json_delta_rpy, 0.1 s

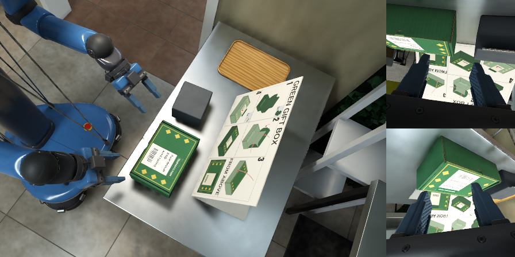R 506 -89 155, 48 43 -77, -67 74 0, 60. L 485 152 127, 80 -18 -57, 22 97 0, 60. Base. Camera 717 -213 991, -7 37 -93, 91 41 9

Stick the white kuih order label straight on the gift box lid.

{"done": true}
